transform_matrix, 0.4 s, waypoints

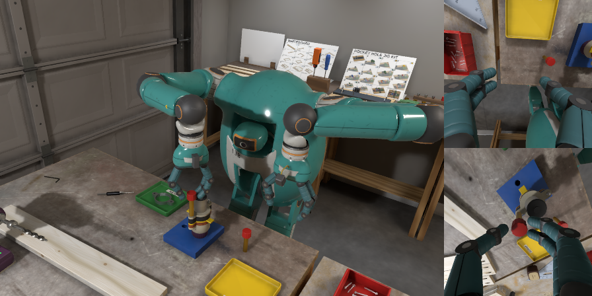R 495 27 190, 0 0 -100, -83 56 0, 29, tips 0 -24 145, 12 23 146, -12 23 146. L 412 261 202, 0 0 -100, -1 -100 0, 68, tips 0 44 145, 12 -42 146, -12 -42 146. Base. Camera 1101 511 721, -75 -48 -45, -56 83 4
right matrix: -0.560 -0.829 0.000 0.495 -0.829 0.560 0.000 0.027 0.000 0.000 -1.000 0.190; gripper: 0.029; thumb: 0.000 -0.024 0.145; index: 0.012 0.023 0.146; middle: -0.012 0.023 0.146
left matrix: 1.000 -0.008 0.000 0.412 -0.008 -1.000 -0.002 0.261 0.000 0.002 -1.000 0.202; gripper: 0.068; thumb: 0.000 0.044 0.145; index: 0.012 -0.042 0.146; middle: -0.012 -0.042 0.146
base: 0.000 0.000 0.000

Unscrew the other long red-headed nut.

right matrix: -1.000 -0.016 -0.001 0.493 -0.016 1.000 0.001 0.026 0.001 0.001 -1.000 0.190
left matrix: 1.000 -0.008 -0.002 0.412 -0.008 -1.000 0.000 0.261 -0.002 0.000 -1.000 0.202; gripper: 0.069; thumb: 0.000 0.043 0.145
